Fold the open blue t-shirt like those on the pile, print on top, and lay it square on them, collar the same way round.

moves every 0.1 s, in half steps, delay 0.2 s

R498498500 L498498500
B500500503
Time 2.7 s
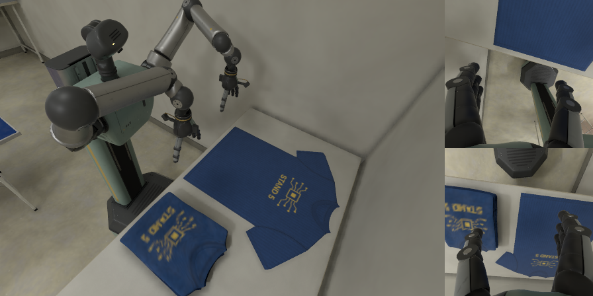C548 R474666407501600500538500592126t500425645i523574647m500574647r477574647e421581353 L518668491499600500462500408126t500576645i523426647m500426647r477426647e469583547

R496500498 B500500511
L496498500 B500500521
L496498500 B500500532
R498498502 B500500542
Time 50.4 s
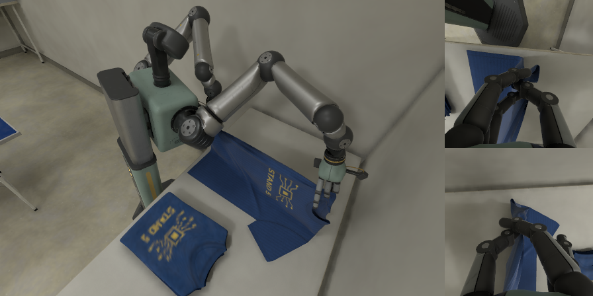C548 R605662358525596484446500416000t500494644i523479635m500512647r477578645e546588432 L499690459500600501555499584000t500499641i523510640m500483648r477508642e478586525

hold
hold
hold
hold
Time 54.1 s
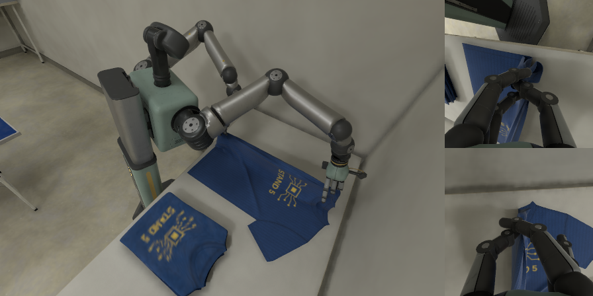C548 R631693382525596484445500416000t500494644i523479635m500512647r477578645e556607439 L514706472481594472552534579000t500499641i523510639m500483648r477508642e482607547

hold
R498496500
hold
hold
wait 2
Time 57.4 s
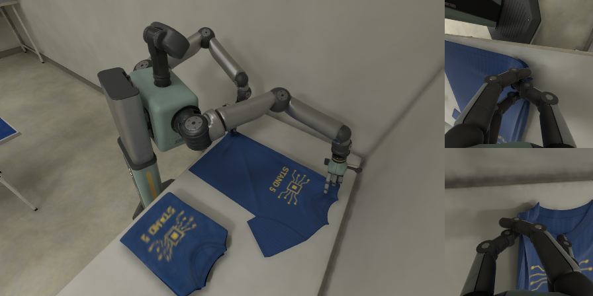C548 R653718409524596484445500416000t500494644i523479635m500512647r477578645e564627437 L529722492479593469551537577000t500499641i523510639m500483648r477508642e485616549

R515518523 L511510517
R515518521 L509510517
R515516519 L509510517
R511516517 L507510514500498502500
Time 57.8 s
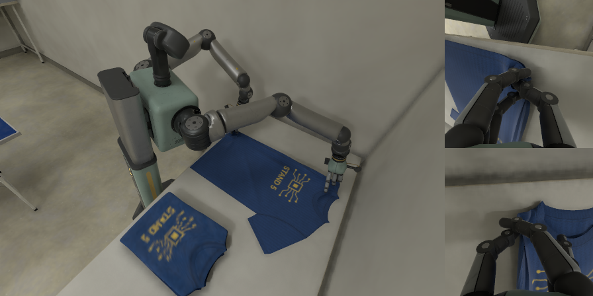C548 R656723414524596484445500416000t500494644i523479635m500512647r477578645e566632435 L532724496479592468551538577000t500499641i523510639m500483648r477508642e486618549

R507510512 L505506510
R503504510 L502502508
R500500506
hold
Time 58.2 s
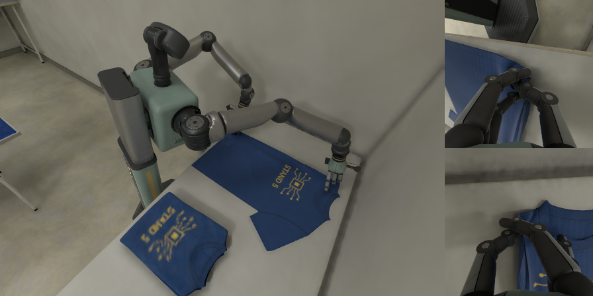C548 R659726417524596484445500417000t500495644i523479635m500513647r477578645e567635433 L534726498478592467550539577000t500499641i523510639m500483648r477508642e487619549

hold
Rt500526482i500501500m500472486 Lm500523491
Rt500513491i500514506m500483492r500507497 Lt500493494i500489504m500513495r500495501
Rt500487500i500534512m500507499r500517491 Lt500519502i500469507m500494498r500478504
Rt500468501i500552511m500523499r500519489 Lt500535504i500456507m500481499r500457505
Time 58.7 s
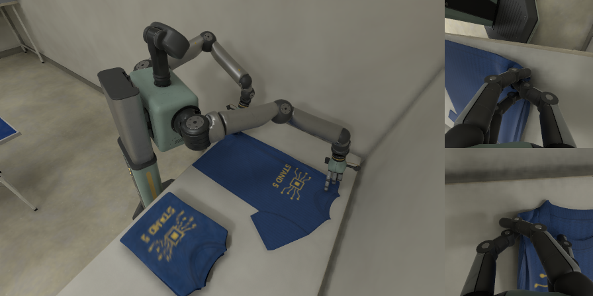C548 R660727417524596484445500416000t500495644i523480635m500513647r477578645e567635432 L534726498479592467550539577000t500499641i523510640m500483648r477508642e487619549

Rt500464501i500542507m500527499r500516490 Lt500537504i500462504m500478499r500459503
Ri500527502m500524500r500510492 L498498500t500533502i500476501r500471501
Rt500485500i500516500m500511500r500507494 Lt500518500i500487499m500492499
Rt500495500m500502500 Li500494500m500498500
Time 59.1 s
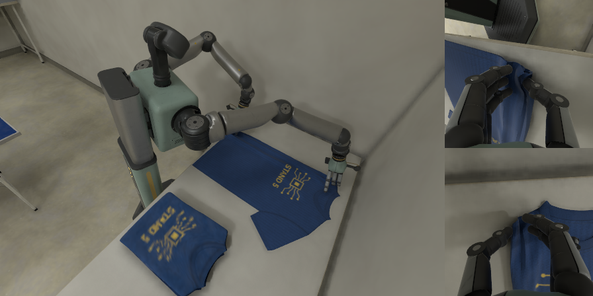C548 R660727417525596484445500416037t500474645i523522647m500529647r477596635e567635432 L534726499479592468550539577035t500522645i523474647m500470647r477475647e487619549

Lt500503500
Li500499500
hold
R496496500i500501500r500502498
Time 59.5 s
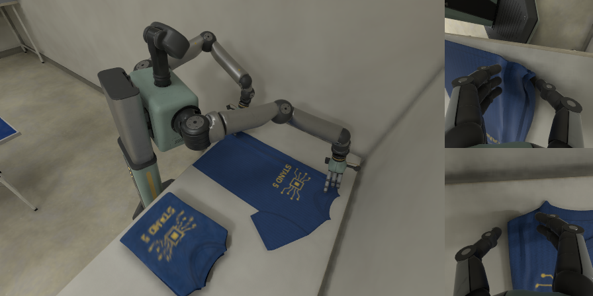C548 R660727417524596484445500416061t500460645i523537647m500538646r477601631e567635432 L534726499479592468550539577060t500540645i523462647m500462647r477462647e487619549

hold
R498492502 L498494502
R498490504 L500490504
R500490506r500503497 L502490506
R500490506 L502492506
R500490506 L502492506
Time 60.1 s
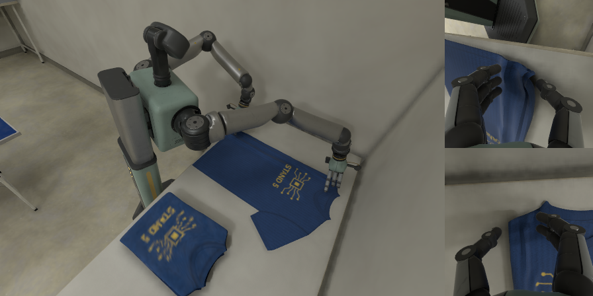C548 R660726418524596484445500416061t500460645i523538647m500538646r477601631e567635432 L534725499479592468550539577060t500540645i523462647m500462647r477462647e486619549

R500488506 L500490506
R498488506 L500490506
R498490506 L500492504
R500490506 L502492506
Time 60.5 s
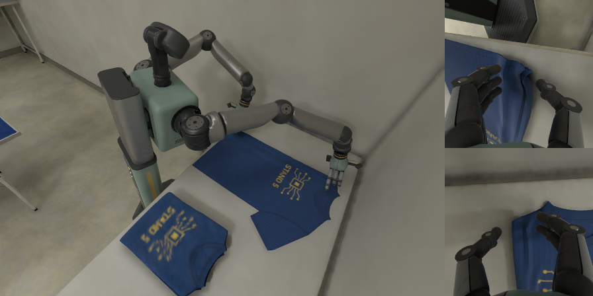C548 R661724419524596484445500416061t500460645i523538647m500538646r477601631e567634431 L535723500479592468550539577060t500540645i523462647m500462647r477462647e486617549

R500490504 L502490506
R500490506 L502490506
R498488506 L500490504
R498482504 L498486504500500498500
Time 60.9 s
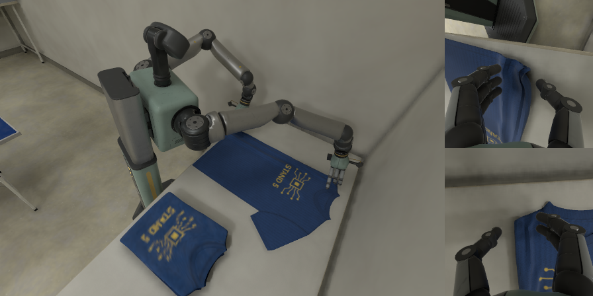C548 R662722420524596484445500416061t500460645i523538647m500538646r477601631e568634430 L536722502479592468550539577060t500540645i523462647m500462647r477462647e486616549

R496476502 L496482500502500498500
R494464498 L496472498506500496500
R492454496 L494460496508500494500e493464486
R488444495 L492450494510500493500
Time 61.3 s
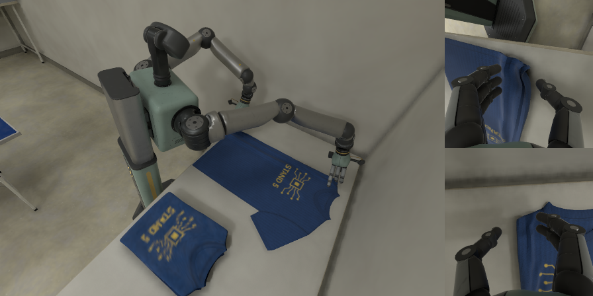C548 R662717421525596484445500416061t500460645i523538647m500538646r477601631e567631430 L536718502480593470551536578060t500540645i523462647m500462647r477462647e485613549

R486436493 L489446489513500491500
R485432489 L487444487515500489500
R483434485 L487444485517500489500
R479434483e486454501 L485442481519500489500
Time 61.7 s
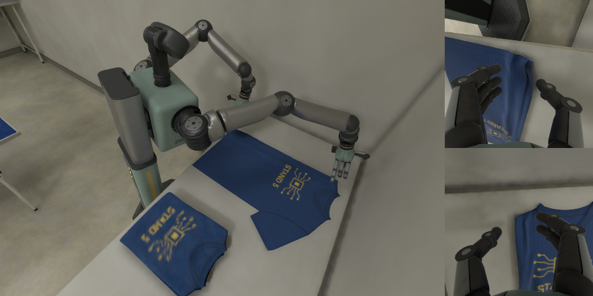C548 R660705419525596484445500416060t500460645i523538647m500538646r477601631e565623432 L535707500487597478553525581060t500540645i523462647m500462647r477462647e480603546

R477436481 L483444479519502487500
R477440481 L481450479519502487500
R479448483 L483458481517500489500
R483462485 L487468485513500491500
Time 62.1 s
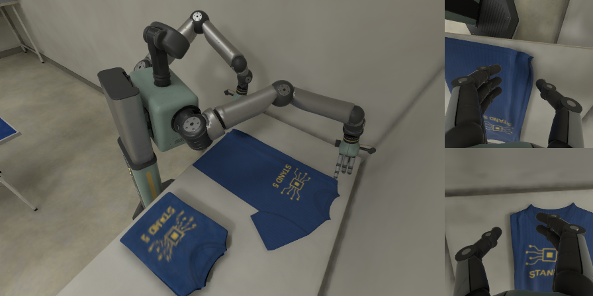C548 R656691415525596484445501416060t500460645i523538647m500538646r477601631e561612433 L532695496496600493555509583060t500540645i523462647m500462647r477462647e476592541

R487474489 L491478489508500494500
R492488496 L494490494504500498500
R496494500 L496496498
hold
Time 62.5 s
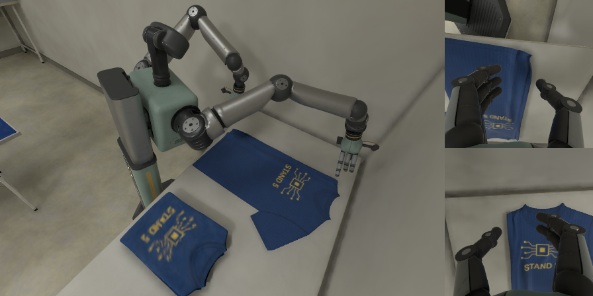C548 R654686412525596484446500416060t500460645i523538647m500538646r477601631e560609433 L530691494500600500555500584060t500540645i523462647m500462647r477462647e474588538

hold
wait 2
R496496500
hold
hold
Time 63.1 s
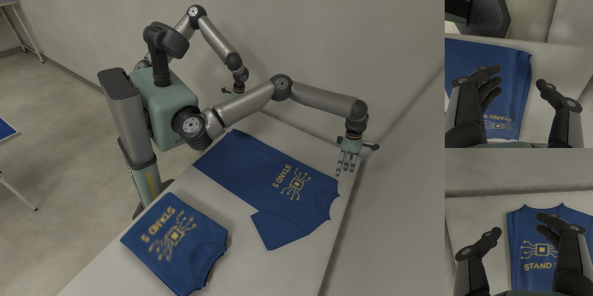C548 R654685412525596484445500416060t500460645i523538647m500538646r477601631e559609433 L530691493500600500555500584060t500540645i523462647m500462647r477462647e474588537

hold
B496498500
B486494500
B472489500
L492494494502500498500 B459484500
B451480500
